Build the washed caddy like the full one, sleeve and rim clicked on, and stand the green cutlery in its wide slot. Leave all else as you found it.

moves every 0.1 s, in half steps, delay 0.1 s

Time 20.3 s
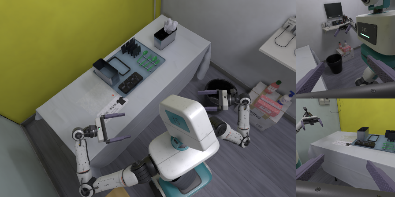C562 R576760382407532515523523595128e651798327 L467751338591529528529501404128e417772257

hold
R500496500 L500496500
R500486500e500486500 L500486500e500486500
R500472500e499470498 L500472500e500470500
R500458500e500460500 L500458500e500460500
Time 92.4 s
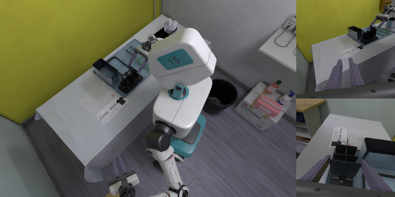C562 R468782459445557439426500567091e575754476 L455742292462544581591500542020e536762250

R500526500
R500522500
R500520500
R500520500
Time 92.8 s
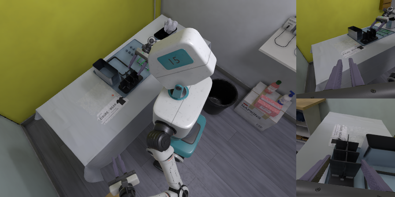C562 R467787459445557439426500567091e575756475 L455742292462544581591500542020e536762250

R500514500
hold
hold
R500500500500500500515
hold
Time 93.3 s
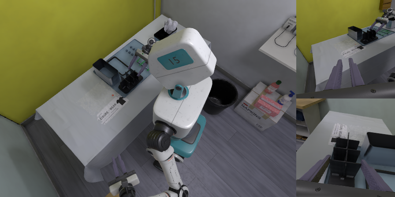C562 R467789459445557439426500567091e575756475 L455742292462544581591500542020e536762250

hold
hold
hold
hold
R500490500
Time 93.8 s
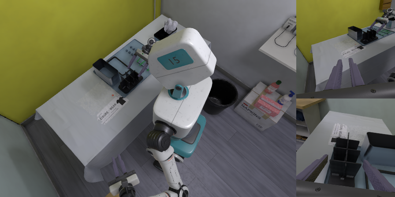C562 R467789459445557439426500567106e575756475 L455742292462544581591500542020e536762250

R500472500
R498458501500506500500
R492456503500514500500
R482462504500524500516
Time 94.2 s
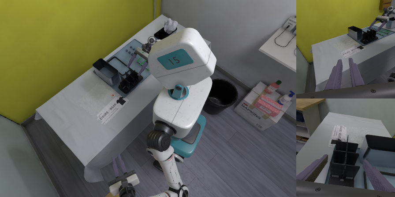C562 R467782459443558441428500570106e577754476 L455742292462544581591500542020e536762250

R468468506500532500500e514496500
R458472505500536500500
R452476506498536501500
R449482508498536501500
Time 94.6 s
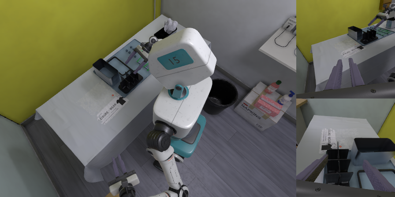C562 R460775461431558457447500585122e578753476 L455742292462544581591500542020e536762250

R448486507500536500500
R449488506500538500500
R449492506500538500500
R448494507500536500500
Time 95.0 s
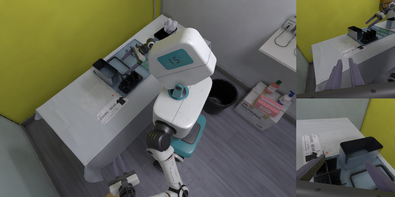C562 R448773462422558477472500596122e572754476 L455742292462544581591500542020e536762250

R449496508501536502500
R451498509501538502500
R451498509500538500500
R451500509500538500500
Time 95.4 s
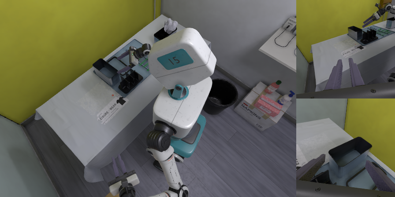C562 R437772464418557500499500600122e560760471 L456742292462544581591500542020e536762250

R450502510500538500500
R451504509500536500500
R453504508501536502500
R455504500501534502500e436480493
